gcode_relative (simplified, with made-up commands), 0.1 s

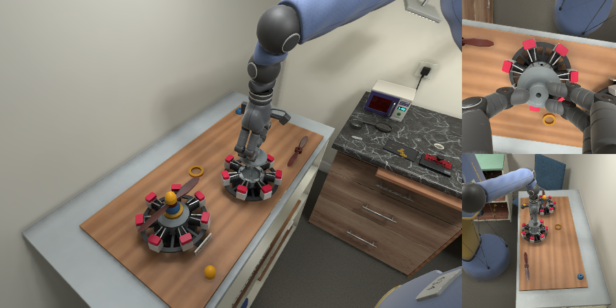R 629 -188 166, 1 -2 -100, -32 95 -3, 24, tips 0 -26 159, 15 21 160, -15 21 161. Base. Camera 249 267 672, 54 -51 -66, -66 -75 4

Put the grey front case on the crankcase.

G91 G1 X0.0 Y0.0 Z-2.4 A0.0 B0.0 C0.0 S9.5
